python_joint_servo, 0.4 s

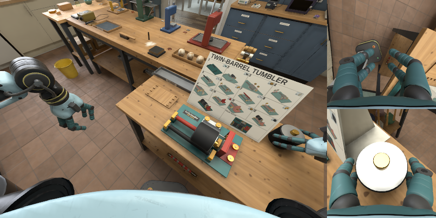R joints 131 130 -134 96 -82 51 -141, 383 -559 58, 68 18 -71, 25 -97 0, 112, tips 19 -66 131, 19 66 131, -19 65 131, -19 -66 131. L joints 70 94 -67 134 -87 91 25, 333 337 176, 0 0 -100, 96 -27 0, 30, tips 19 23 131, 19 -23 131, -19 -23 131, -19 23 131. Torso joints 771. Base. Camera 124 5 581, 58 5 -81, 8 -100 0
right.servo_j([2.289, 2.265, -2.330, 1.675, -1.434, 0.884, -2.465])
right.gripper.move(0.112)
right.move_thumb(0.019, -0.066, 0.131)
right.move_index(0.019, 0.066, 0.131)
right.move_middle(-0.019, 0.065, 0.131)
right.move_ring(-0.019, -0.066, 0.131)
left.servo_j([1.226, 1.638, -1.170, 2.331, -1.514, 1.594, 0.428])
left.gripper.move(0.030)
left.move_thumb(0.019, 0.023, 0.131)
left.move_index(0.019, -0.023, 0.131)
left.move_middle(-0.019, -0.023, 0.131)
left.move_ring(-0.019, 0.023, 0.131)
torso.move(0.771)
base.move(0.000, 0.000, 0.000)

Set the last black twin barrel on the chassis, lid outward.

right.servo_j([2.301, 2.258, -2.359, 1.664, -1.435, 0.862, -2.469])
right.gripper.move(0.110)
right.move_thumb(0.019, -0.061, 0.131)
right.move_index(0.019, 0.060, 0.131)
right.move_middle(-0.019, 0.059, 0.131)
right.move_ring(-0.019, -0.060, 0.131)
